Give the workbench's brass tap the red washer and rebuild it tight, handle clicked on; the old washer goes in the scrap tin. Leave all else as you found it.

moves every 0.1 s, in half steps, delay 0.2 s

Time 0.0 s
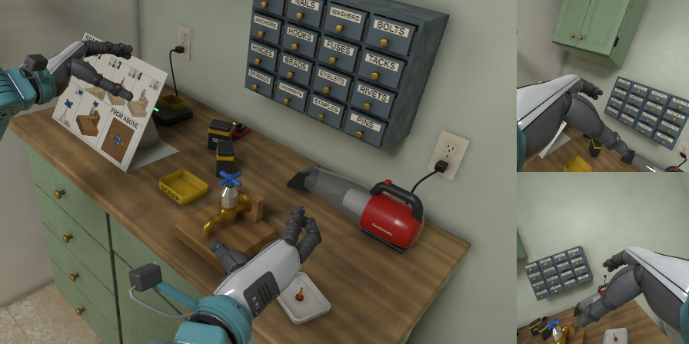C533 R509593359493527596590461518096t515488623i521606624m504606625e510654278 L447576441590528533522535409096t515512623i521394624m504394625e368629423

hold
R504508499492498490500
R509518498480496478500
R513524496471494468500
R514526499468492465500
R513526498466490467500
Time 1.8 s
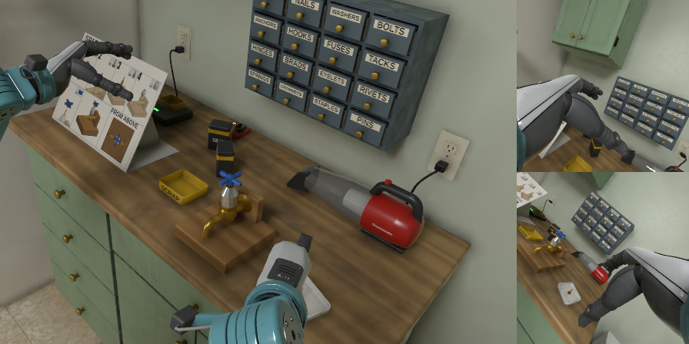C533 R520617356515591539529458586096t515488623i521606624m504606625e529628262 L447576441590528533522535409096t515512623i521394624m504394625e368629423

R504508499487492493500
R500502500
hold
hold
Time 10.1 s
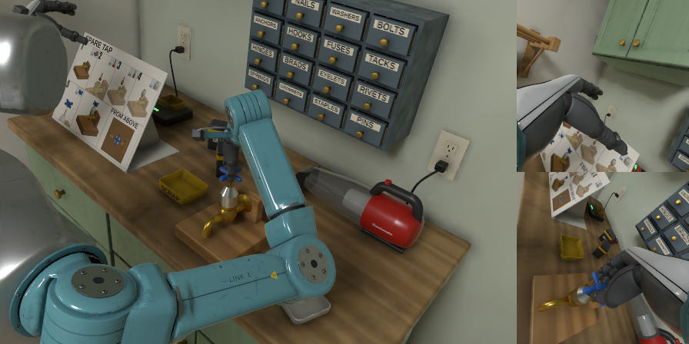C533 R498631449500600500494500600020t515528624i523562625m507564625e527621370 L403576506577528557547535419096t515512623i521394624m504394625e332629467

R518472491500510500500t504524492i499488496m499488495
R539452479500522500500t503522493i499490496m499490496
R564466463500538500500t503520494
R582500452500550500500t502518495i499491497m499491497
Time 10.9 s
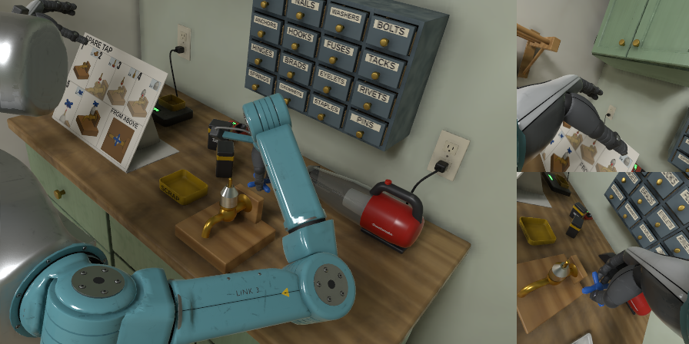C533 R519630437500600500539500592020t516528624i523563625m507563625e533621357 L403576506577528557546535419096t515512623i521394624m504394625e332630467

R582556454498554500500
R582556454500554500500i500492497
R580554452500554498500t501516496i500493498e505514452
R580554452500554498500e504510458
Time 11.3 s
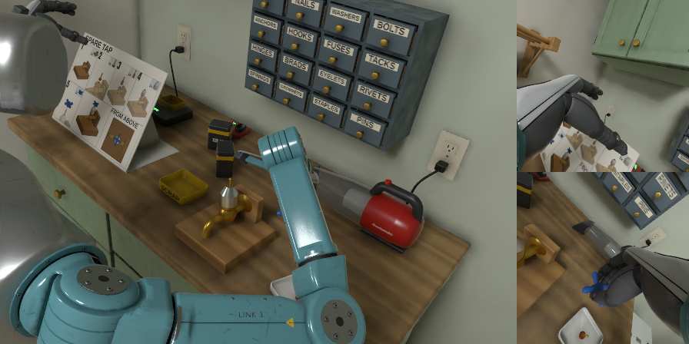C533 R537642427499600500572500570020t516528624i523562625m506563625e535626346 L403576506577528557546535419096t515512623i521394624m504394625e332629467

R580554454500554500500
R582554454498554500500
R582554454498554500500
R580554454500554500500
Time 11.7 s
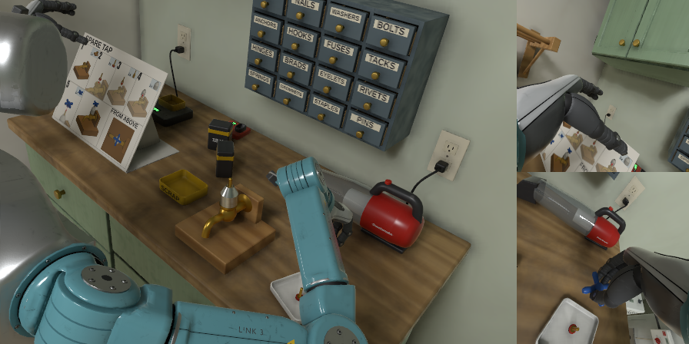C533 R554653417500600500593500536020t516527624i524563625m506563625e535629338 L403576506577528557547535419096t515512623i521394624m504394625e332629467

R580554454500554498500
R578556456500550498500
R555558470500534498500
R527558485500518500500
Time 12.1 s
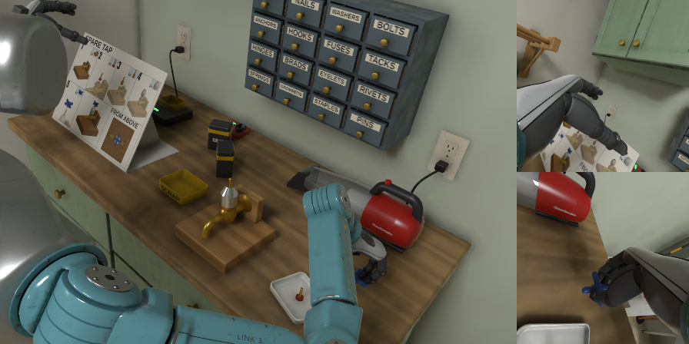C533 R571665407500600500600500498020t516528624i524563625m506563625e534632336 L403576506577528557547535419096t515512623i521394624m504394625e332629467

R507542495
R502522500
hold
hold
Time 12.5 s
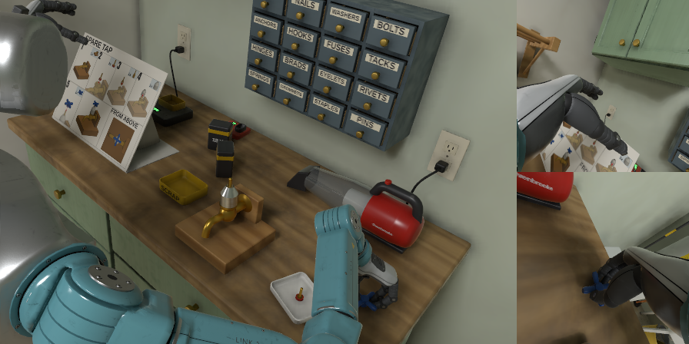C533 R575674405500600500599500489020t516528624i524563625m506563625e533635336 L403576506577528557547535419096t515512623i521394624m504394625e332629467

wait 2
Rt500512497i500495498m499495498
Rt500504499i500498499m500498499
Rt500499500i500501500m500501500
Rt500499500i500501500m500501500
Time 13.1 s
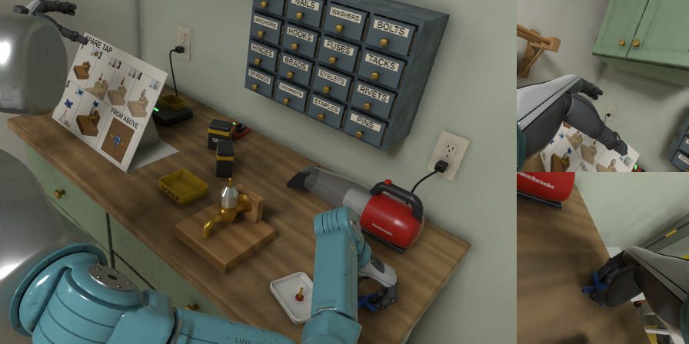C533 R575674405500600500599500490021t516527624i524563625m506564625e533635336 L403576506577528557547535419096t515512623i521394624m504394625e332629467

Rt500498500i500502500m500502500
Rt500498500i500503500m500502500
Rt500495500i500508500m500506500
Rt500492500i500511500m500509500
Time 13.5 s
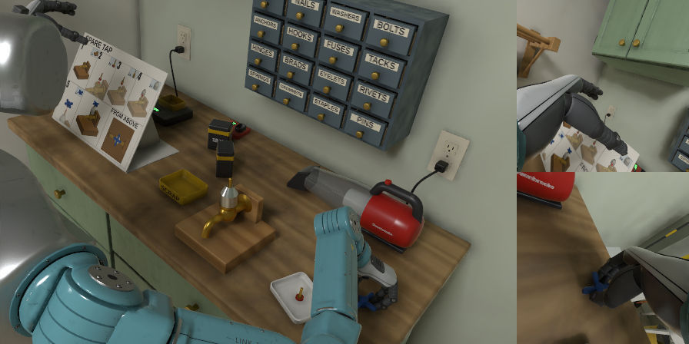C533 R575674405500600500599500490026t515525624i524565625m507566625e533635336 L403576506577528557547535419096t515512623i521394624m504394625e332629467

Rt500494500i500508500m500507500
Rt500498500
hold
hold
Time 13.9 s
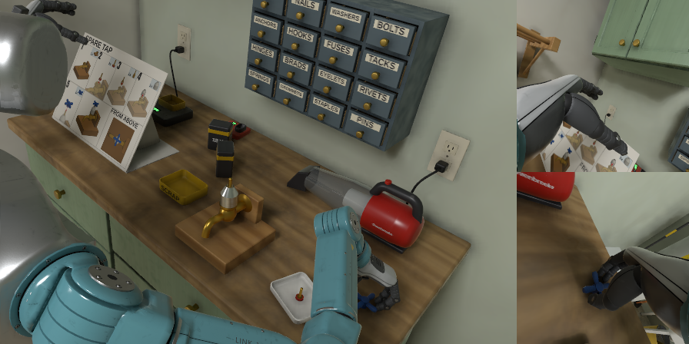C533 R575674405500600500599500490041t515518624i524575625m507574625e533635336 L403576506577528557547535419096t515512623i521394624m504394625e332629467

R496466501500502500500e507482503 L533508500504508509500t500498501i500502501m500503500
R489432504500504498500t500497500i500503500m500503500 L565518498509518518500t500496501i500505501m500505500
R466424516504512499500t500494500i500506500m500506500 L580524495510520522500t500496501m500505500
R442438528506520499500 L581528493510520522500t500494501i500506501m500505500
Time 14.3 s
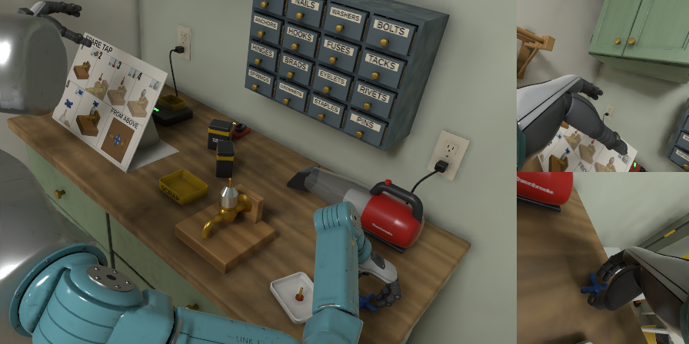C533 R573665405501600501599499487043t515518624i524576625m507576625e534632337 L411579505579533552537542417096t515509624i521398625m504397625e333629468

R431450534506522499500e497488546 L577528490510520520500t500494500i500505500m500505500
R430458536508522500500e511448537 L572530487509520518500t500495500i500505500m500505500
R430458536508522500500e520404532 L570534483508518520500t500496500i500504500m500505500
R427456533508526500500e515382537 L575540480510520520500t500495500i500504500m500505500
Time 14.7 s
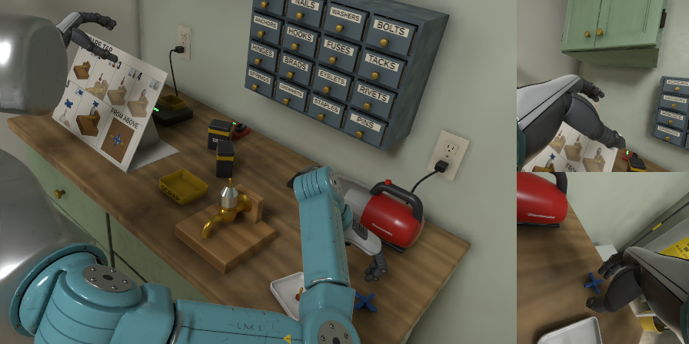C533 R559655413502600507596500472052t515513624i524580625m507580625e535627345 L428586502580542543518552416084t515503624i521405626m504403625e340629471

R420454536510528502500e501384549 L580548474510522522500t500495500i500504500m500505500
R418452537512528502500e490396553 L579552468510522522500t500495500i500504500m500505500
R420452538512528502500e479408559 L578556464510520522500t500495500i500504500m500505500
R420452538510528502500e468418563 L577558460510520522500t500495500i500504500m500505500
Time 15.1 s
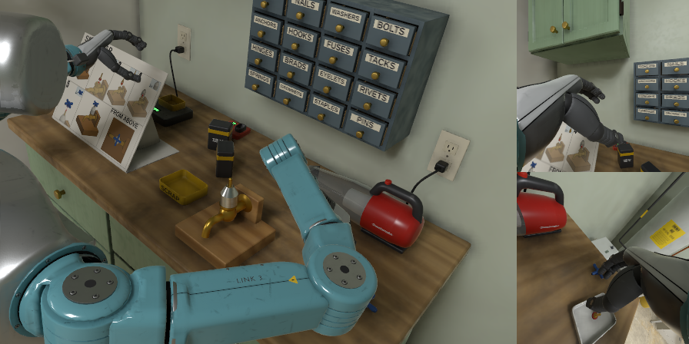C533 R542645421505599514589502454052t515513624i524580625m507580625e535604354 L444597496578552535496560420073t516497624i521409626m504409625e349632473

R417452539509528504500e463426558 L572560454510522522500t500495500i500504500m500505500
R415452539511528504500e456432559 L564562451510522522500t500496500i500504500m500505500
R417454539511526504500e453444554 L561566448510522522500t500496500i500504500m500505500
R419452540511526504500e448444551 L557564446510522522500t500496500i500504500m500505500
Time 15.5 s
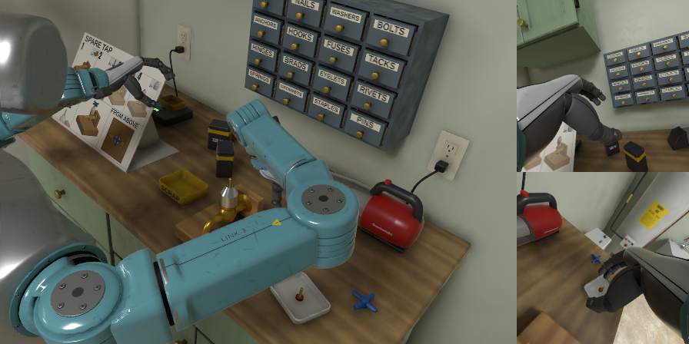C533 R527636428507598520579507439052t515513624i524580625m507580625e528588367 L457608487574561529477563426063t516492624i521413626m504414625e358637473

R422456536511526504500e442442548 L547562446508520520500t500496500i500504500m500505500
R424466535509522504500e433424534 L538558448508518520500t500496500i500504500m500505500
R426474535509520506500e396382525 L534556451508518520500t500496500i500505500m500505500
R422488536511522506500e355370526 L532558447508518520500t500496500i500505500m500505500
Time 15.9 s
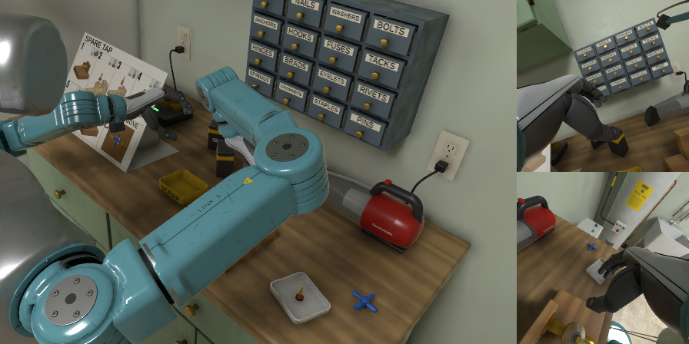C533 R510627437509596526566514426052t515513624i524580625m507580625e515575377 L468622476567570523457563435054t516488624i521418626m504420625e365641472

R422498536513526505500e347404526 L527560442508520520500t500496500i500505500m500505500
R451504523509518504500e403456518 L524562439510522522500t500496500i500505500m500505500
R484502509e466488506 L521564441510522524500t500496500i500505500m500505500
L519560441510520524500t500496500i500506500m500505500
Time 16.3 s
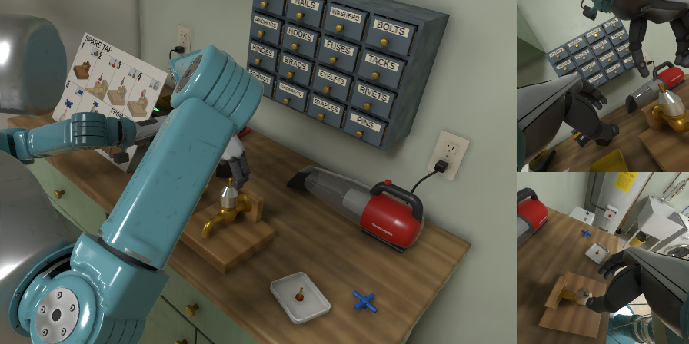C533 R496626444511594532553522418052t515513624i524580625m507580625e488555382 L473635464559578519439559447043t516484624i521424626m504426625e370643470

L513558443510520522500t500496500i500506500m500505500
R498500500 L504556444510522522500t500496500i500506500m500505500
L501552449508520522500t500496500i500506500m500505500
L500532467506512513500t500495500i500506500m500505500
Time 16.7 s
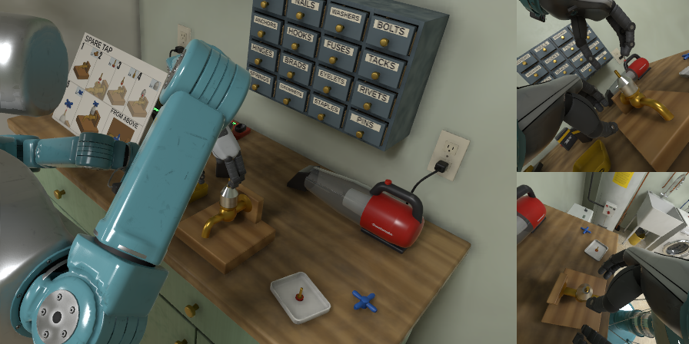C533 R496626444510594533553523418052t515513624i524580625m507580625e488555382 L475650450546587518421550464031t516479624i521432626m504433625e374645469

Lt500495500i500506500m500505500
Lt499495500i500506500m500505500
L500500502t499495500i500506500m500505500
Lt500495500i500506500m500505500
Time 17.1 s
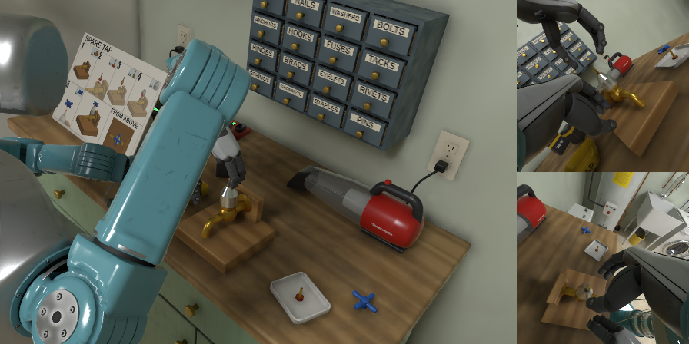C533 R496626444510594532553523418052t515513624i524580625m507580625e488555382 L475652447544588518418547468019t515473625i521439626m504439625e376646468

Lt500495500i500506500m500505500
Lt500495500i500507500m500505500
Lt500495500i500506500m500505500
R502506502496500501500 L500510500t500495500m500505500e496498501
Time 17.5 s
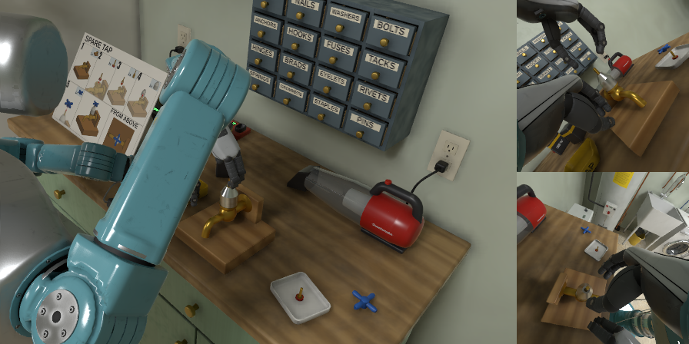C533 R496626444510594532553523418052t515513624i524580625m507580625e488555382 L475653447544588518418547467007t515467625i521446626m504445626e376646468

R504518509483500505500e509538530 L502536500t500494500
R507530516472500507500e511566549 L502558500498502500500t500494500
R511538518468500508500e504580556 L502562500t500494500
R511540518470500509500e498586555 L500550500t500498499i500502499
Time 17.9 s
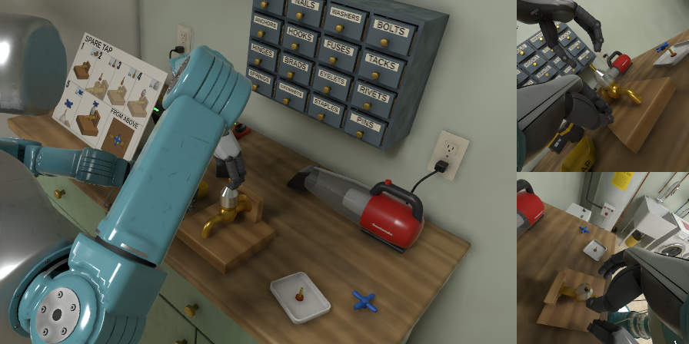C533 R497630446506598519552513416052t515513624i524580625m507580625e489562388 L476661447544588517418547468000t515461625i521449626m504449626e373648467

R509542516472500509500e489588549 L500536498t500494498i500505498m500502499
R506546511478500508500e489580539 L498528500t501490496i499509496m500504498
R505552507487500504500e500562522 Lt502485494i499514494m500507497
R504546503t500504500i500496500m500496500e513538508 Li498514494
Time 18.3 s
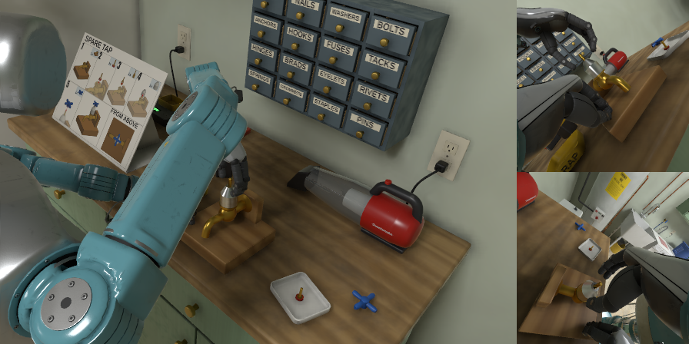C533 R498640447500600500552500415052t515513624i524580625m507580625e488580398 L475666447545588517418548468000t515454622i521447626m504449625e370651465

R504530501t500506500i500498500m500498500e513520498 L504518503
R502516502t500502500i500499500m500499500e507510497
R502506502t500503500i500499500m500499500e505502497
Rt500508499i500495500m500495499
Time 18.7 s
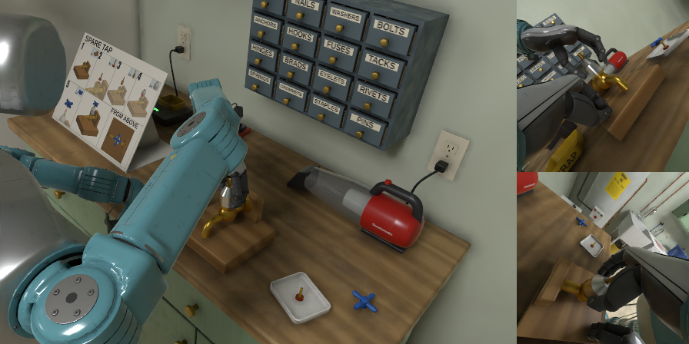C533 R498645447500600500552500415046t515518624i524578625m507578625e489586399 L476666447545588517418548468000t514453622i520447626m504450625e370651465

Rt499500500i500500501m499500500
Rt500505500i500498500m500498500
R502500502t501510498i500496499m500497499
Rt501518496i499491498m500491498
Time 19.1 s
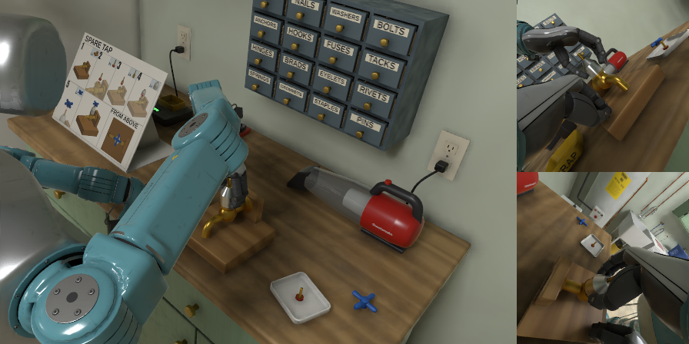C533 R498645447500600500552500415042t515519624i524577626m506576625e490586399 L476666447545588517418548468000t514453622i520447626m504450625e370651465

Rt501517496i499492499
Rt501517496i499493499m500493499
Ri500493499
hold
Rt502517496
hold
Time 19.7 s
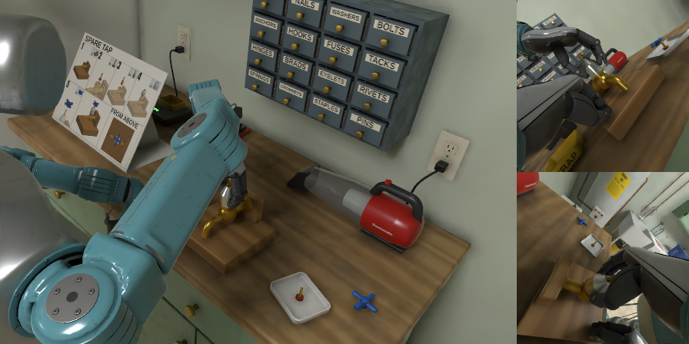C533 R498645448500600500552500415033t515523624i524571625m507571624e489587400 L476666447545588517418548468000t514453622i520447626m504450625e370651465

hold
R504502499500456500500e536486482
R504502499500410500500e571486467
R504500501500390500500e578484456
R504500501500390500500t495517496i499494499
R500500498500388500500 L501518504499498504500
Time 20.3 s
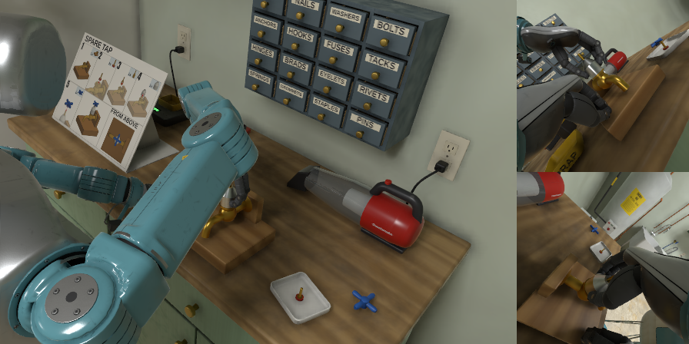C533 R498645448500600500587500451031t522524624i524570625m506570624e500584394 L476666447545588517418548468000t514453622i520447626m504450625e370652465

R501500496500388502500t489515496m500494498
R501500494498388502500
R503500496498388500500t486513496m500493498
R503500494500388500500
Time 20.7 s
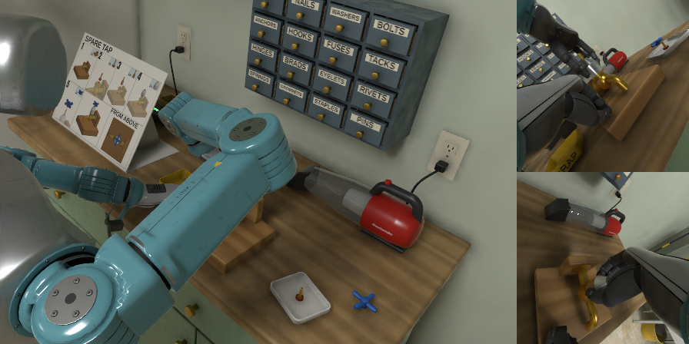C533 R498645448500600501598500519029t525527624i523570625m506571624e513580382 L476666447545588517418548468000t514453622i520447626m504450625e371652465

R505502493500388502500t486513496i500496499e567512417
R509502494498390500500e558516419
R511502494498392500500e548522428
R513502496500400500500
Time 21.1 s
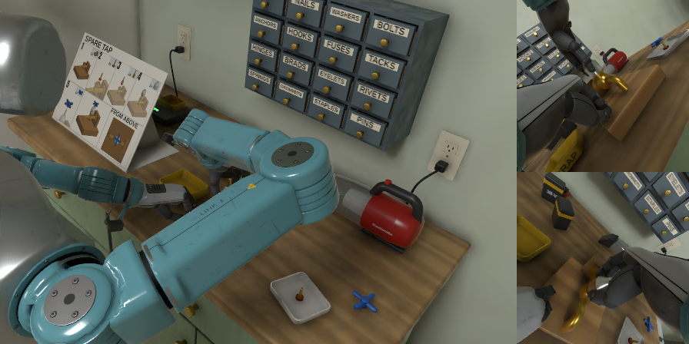C533 R497645448500600500554500584030t518526624i524569625m507573625e526582366 L476666447545588517418548468000t514453622i520447626m504450625e371651465

R514502499502410500500
R514502503500416500500t494513496i499498500m500490497
R513502505500418500500e511538496
R513502505500418502500e504542511
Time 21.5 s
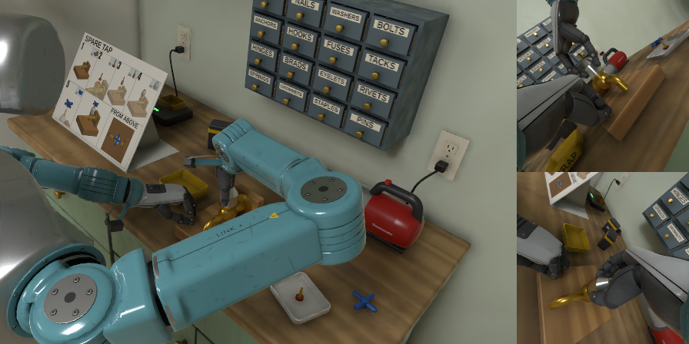C533 R497645447501600499479501598030t516526624i524568624m507573625e532588358 L476666447545588517418548468000t514453622i520447626m504450625e371651465

R513502507500414502500e494546531
R511502508500406500500e483546550
R511502508502398500500e469540569
R508502510502394500500e451528586
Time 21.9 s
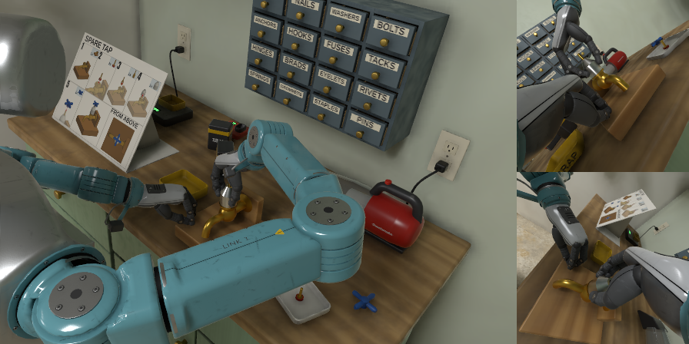C533 R497645446500600499431501573030t516525624i524568625m507573624e531597364 L476666447545588518418548468000t514453622i520447626m504450625e371651465

R506502511502390500500e430514601
R504502513500390500500e406504609
R500502512500414502500t497507499i500499500m499495499
R496500509500456502500t500499500i500499500m500499500
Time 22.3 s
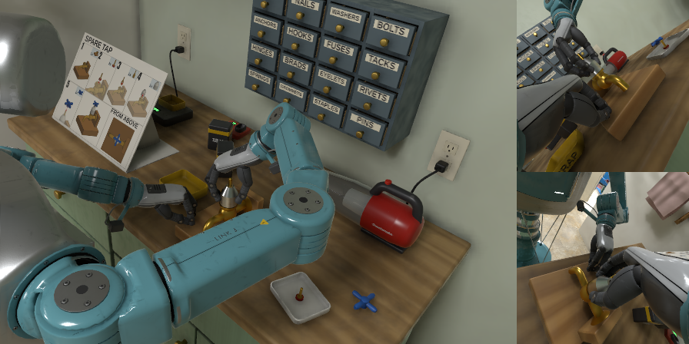C533 R499645446500600500400500493030t516525624i524569625m508573624e518601383 L476666447545588518418548468000t514453622i520447626m504450625e371651465

Ri500501500m500501500
Rt498499500i500502500m500502500
R499502508t498499500i500503500m500503500
Rt498499500i500503500m500504500
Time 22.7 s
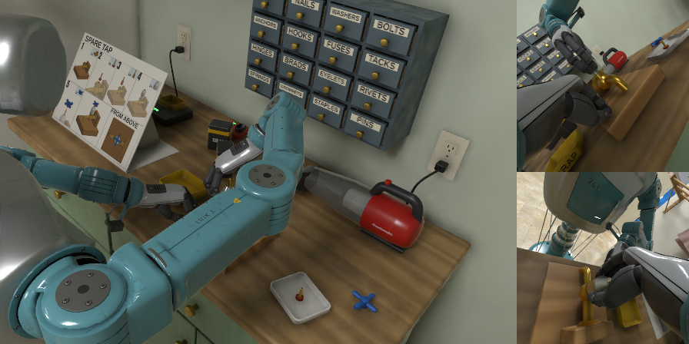C533 R498645447500600500403499474035t518522624i524570625m507574625e512601389 L476666447545588517418548468000t514453622i520447626m504450625e371651465

Rt498499499i500503500m500502500
Rt498499499m500499500
hold
Rm500499500
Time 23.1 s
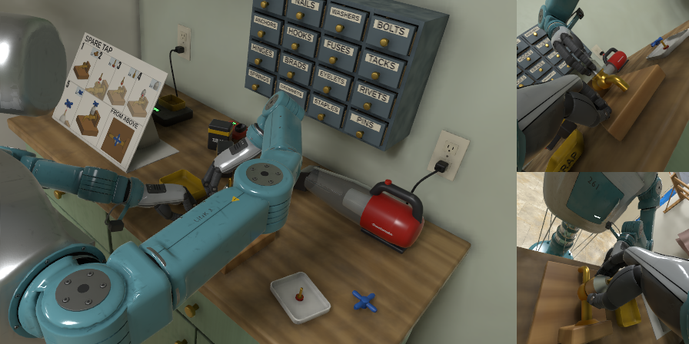C533 R498645447500600500403500474040t516519624i524574625m507575625e511601389 L476666447545588517418548468000t514453622i520447626m504450625e371651465

R502502502500524498500t499495500i500505500m500504500
R502502502500566498500i500506500m499505500
R504502501500598500500t500495501e587496404
R504500501502610502500
R502500500502610502500m500501501
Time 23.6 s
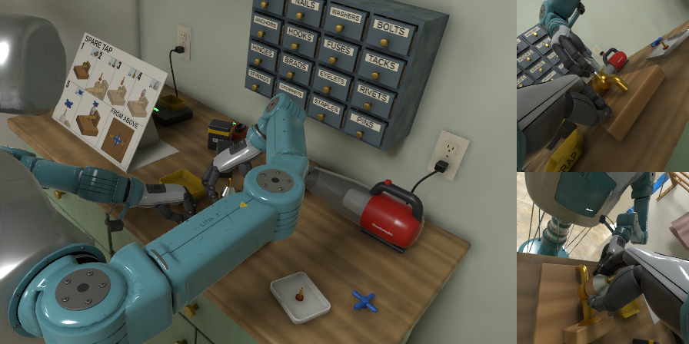C533 R498645448502600500401502515049t515515624i524579625m507579625e522601378 L476666447545588517418548468000t514453622i520447626m504450625e371651465

R500500500502606502500e545468415
R500500502502600502500e525444433
R500500502502590502500
R500500502502582502500e495432475
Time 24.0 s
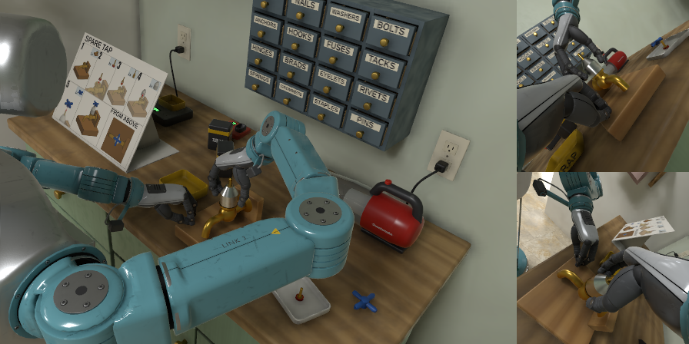C533 R498645448501600499439501580051t515513624i524580625m507580626e532594362 L476666447545588517418548468000t514453622i520447626m504450625e371652465

R502500500502578500500
R500500500502578500500
R500502502500580502500e487482516
R502502502500590502500e486500530
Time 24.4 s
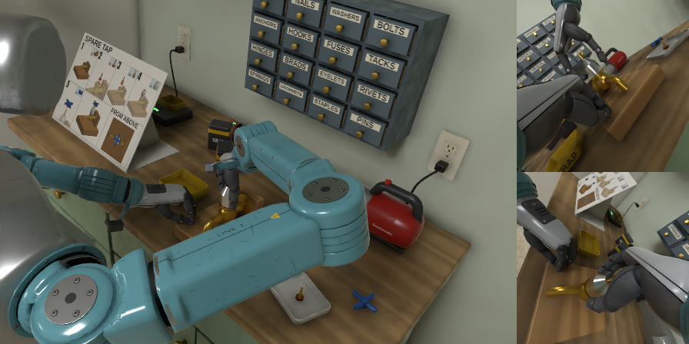C533 R498645447501600500486500599051t515513624i524580625m507580626e529580359 L476666447545588517418548468000t514453622i520447626m504450625e370651465

R504502503500602500500
R501500504500608498500
R499498504500610498500e439476576
R500500502500610500500
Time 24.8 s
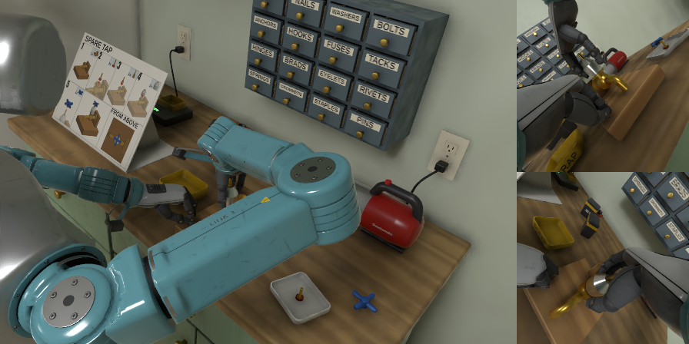C533 R498645447500600499552501586051t515513624i524580625m507580626e524579369 L476666447545588517418548468000t514453622i520447626m504450625e371651465

R502502502500610500500
R502502502498610500500e429512576
R500502502498610500500e426510568
R498502502500610500500
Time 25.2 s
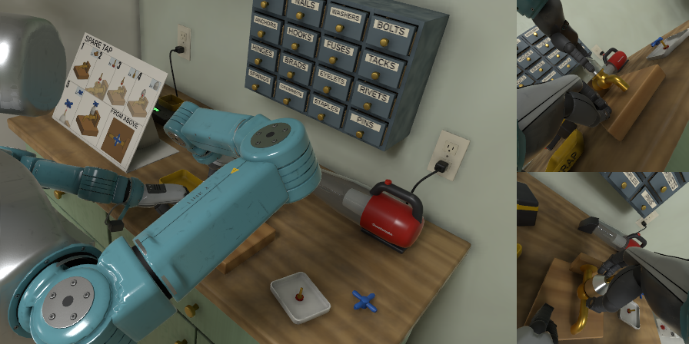C533 R499645448500600501597500522051t515513624i524580625m507580626e510578384 L476666447545588517418548468000t514453622i520447626m504450625e371652465

R500500502500610500500t500502500i500499500m500498500e451562554 Le498502498
R500504500498610500500t500503500e452566548
R502506498496606501500t500509499i499496500m500496499e435532541
R500502502500572500500t500503500i500497500m500497500e446504526
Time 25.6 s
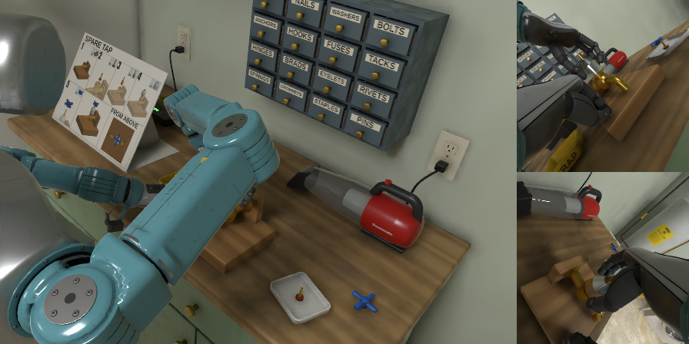C533 R498645448500600501583500444050t515514624i524579625m507580626e499588396 L476666447545588517418548468000t514453622i520447626m504450625e371651465

R501498504502530498500t500506499i499497500m500496499
Rt500498500i500499500m500499500
Rt499500500i500499500m500499500
Rt500498500i500496500m500496500
